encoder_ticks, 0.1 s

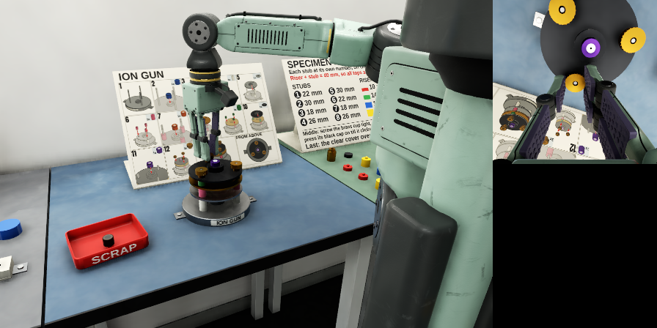R joints 37 110 -84 98 111 -93 36, 712 126 127, 0 0 -100, -44 90 0, 22. Torso joints 597. Base. Camera -15 299 418, 86 -31 -40, -34 -94 1
2472,3303,1090,3163,3309,993,2457,22,597,0,0,2048

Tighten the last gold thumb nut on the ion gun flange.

2471,3296,1096,3162,3304,987,2783,17,597,0,0,2048
